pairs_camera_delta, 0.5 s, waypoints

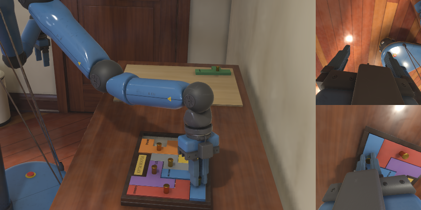R 106 193 1062, 4 95 32, -92 16 -37, 15. L -600 -229 2125, -2 90 44, 58 36 -73, 94. Base. Camera 1424, 2 -90 -44

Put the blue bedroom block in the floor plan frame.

R: position x=-1 y=+4 z=+2 grip=+15 | L: position x=+0 y=+0 z=+0 | base forward=+0 left=+0 turn_left=+0.0
